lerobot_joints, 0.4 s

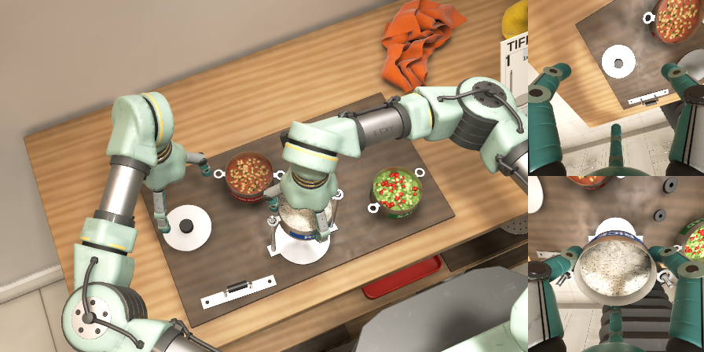R joints 85 -1 -80 90 -139 124 -13, 439 100 166, 0 1 -100, -49 -87 -1, 94, tips 0 -56 147, 48 27 147, -47 27 146. L joints 86 45 -73 83 -142 130 -94, 560 314 198, 0 0 -100, 9 -100 0, 129, tips 0 73 147, 63 -36 147, -63 -36 147. Torso joints 412. Base. Camera 61 313 1205, 41 -15 -90, -39 -92 -3
{"right_j1.pos": 84.8, "right_j2.pos": -1.4, "right_j3.pos": -80.0, "right_j4.pos": 90.0, "right_j5.pos": -139.1, "right_j6.pos": 124.0, "right_j7.pos": -13.3, "right_grip.pos": 66, "right_thumb_x.pos": 0.0, "right_thumb_y.pos": -56.2, "right_thumb_z.pos": 146.7, "right_index_x.pos": 47.8, "right_index_y.pos": 27.3, "right_index_z.pos": 146.6, "right_middle_x.pos": -47.0, "right_middle_y.pos": 27.0, "right_middle_z.pos": 146.4, "left_j1.pos": 85.9, "left_j2.pos": 44.7, "left_j3.pos": -73.1, "left_j4.pos": 83.2, "left_j5.pos": -141.8, "left_j6.pos": 129.6, "left_j7.pos": -93.9, "left_grip.pos": 91, "left_thumb_x.pos": 0.0, "left_thumb_y.pos": 72.9, "left_thumb_z.pos": 146.8, "left_index_x.pos": 62.8, "left_index_y.pos": -36.0, "left_index_z.pos": 147.1, "left_middle_x.pos": -62.8, "left_middle_y.pos": -36.1, "left_middle_z.pos": 147.1, "t1.pos": 412.0, "forward.pos": 0.0, "left.pos": 0.0, "turn_left.pos": 0.0}

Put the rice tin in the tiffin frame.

{"right_j1.pos": 78.3, "right_j2.pos": -1.1, "right_j3.pos": -82.8, "right_j4.pos": 89.4, "right_j5.pos": -142.9, "right_j6.pos": 119.4, "right_j7.pos": -12.0, "right_grip.pos": 56, "right_thumb_x.pos": 0.0, "right_thumb_y.pos": -47.1, "right_thumb_z.pos": 146.5, "right_index_x.pos": 34.8, "right_index_y.pos": 20.4, "right_index_z.pos": 145.8, "right_middle_x.pos": -33.3, "right_middle_y.pos": 19.0, "right_middle_z.pos": 145.5, "left_j1.pos": 85.7, "left_j2.pos": 44.7, "left_j3.pos": -73.0, "left_j4.pos": 83.3, "left_j5.pos": -141.8, "left_j6.pos": 129.4, "left_j7.pos": -93.8, "left_grip.pos": 91, "left_thumb_x.pos": 0.0, "left_thumb_y.pos": 72.5, "left_thumb_z.pos": 146.7, "left_index_x.pos": 63.1, "left_index_y.pos": -36.2, "left_index_z.pos": 147.0, "left_middle_x.pos": -63.1, "left_middle_y.pos": -36.2, "left_middle_z.pos": 147.0, "t1.pos": 413.3, "forward.pos": 0.0, "left.pos": -0.1, "turn_left.pos": 0.0}
